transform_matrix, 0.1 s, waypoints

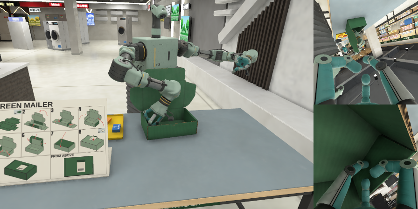R 394 -331 33, -22 -50 -84, -33 -77 55, 9, tips 0 0 146, 17 9 108, -17 9 108. L 461 329 274, 14 -96 -23, 97 18 -16, 9, tips 0 0 147, 16 -10 108, -17 -9 108. Base. Camera 1152 -873 553, -72 57 -39, 61 79 2
right matrix: 0.918 -0.333 -0.215 0.394 -0.396 -0.769 -0.501 -0.331 0.002 0.546 -0.838 0.033; gripper: 0.009; thumb: 0.000 0.000 0.146; index: 0.017 0.009 0.108; middle: -0.017 0.009 0.108
left matrix: -0.195 0.971 0.135 0.461 0.206 0.176 -0.963 0.329 -0.959 -0.160 -0.235 0.274; gripper: 0.009; thumb: 0.000 0.000 0.147; index: 0.016 -0.010 0.108; middle: -0.017 -0.009 0.108
base: 0.000 0.000 0.000

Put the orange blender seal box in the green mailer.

right matrix: 0.918 -0.332 -0.216 0.394 -0.396 -0.770 -0.501 -0.331 0.000 0.545 -0.838 0.053; gripper: 0.010; thumb: 0.000 0.001 0.147; middle: -0.016 0.009 0.108
left matrix: -0.200 0.970 0.137 0.460 0.212 0.179 -0.961 0.330 -0.957 -0.163 -0.241 0.273; middle: -0.017 -0.009 0.109
